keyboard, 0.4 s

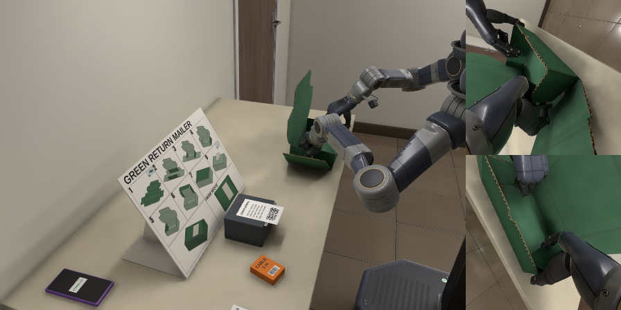R 396 691 1335, 6 98 21, -99 8 -8, 72, tips 14 5 126, 23 90 127, 7 95 126, -10 40 64, -21 39 58. L 246 726 1165, -46 88 12, -42 -9 -90, 0, tips 15 -33 109, 20 -46 105, 7 -45 63, -10 -44 55, -23 -41 50. Base. Camera 742, -1 51 86, 100 2 0

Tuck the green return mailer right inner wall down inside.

R> a12 f2 w8 i4 q15 x68 thumb 2 24 -11 index -1 -21 -5 middle 0 -21 -5 ring 0 0 -2 little 1 1 -2
